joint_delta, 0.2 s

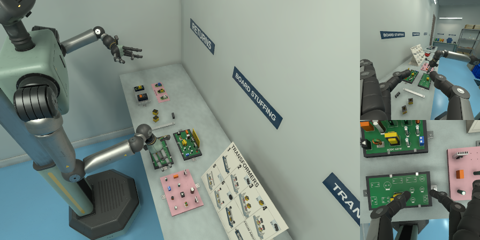R joints -5 9 -5 107 -41 -80 138, 479 -199 87, 32 0 -95, 0 -100 0, 39, tips 0 -29 145, 23 102 129, 0 28 147, -23 102 129. L joints -18 51 29 109 -69 44 123, 429 293 410, 33 -94 -9, -94 -33 -1, 39, tips 0 29 145, 23 -99 132, 0 -28 146, -23 -99 132. Torso joints 909. Base. Camera 346 -901 1125, 22 64 -73, 94 -33 0

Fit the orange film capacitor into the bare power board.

R500504580486459542468499t500500500i500500501m500500500r500500501 L500500501499500501500501t500501500i500496496m500500500r500496496 B500500500
